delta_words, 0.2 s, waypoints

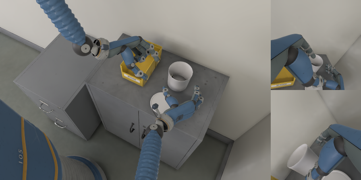R 215 1027 576, 4 35 94, 100 -1 -4, 141, tips 26 -8 198, 37 158 200, 7 158 199, -22 159 194. L 44 822 588, 66 64 -38, -49 0 -87, 59, tips 27 -17 198, 26 -132 200, 11 -70 120, -18 -65 106. Camera 1118, -2 87 49, 100 3 0

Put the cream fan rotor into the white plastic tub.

R left 13 up 28 near 46 ccw 2 open 1t500500500i500500500m500501500r500499500 L away 1 tipaway 0t500500500m500500499r500500500
